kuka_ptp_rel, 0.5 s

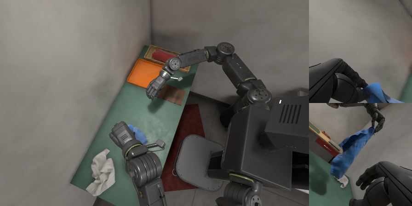R joints 79 58 -80 100 135 -37 -56, 523 -120 1022, 17 52 -84, 25 80 55, 26, tips 13 20 104, 18 59 105, 3 59 106, -10 59 102, -23 61 92. L joints 115 56 -85 107 84 -53 31, 543 131 1226, 37 -22 -90, -78 45 -43, 0, tips 12 -28 105, 19 -41 105, 2 -41 106, -11 -38 103, -23 -40 92. Torso joints 677. Base. Camera 383 213 1783, 15 -36 -92, -93 -36 -1

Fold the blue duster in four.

R: GRIP(26.6)
L: GRIP(0.2)
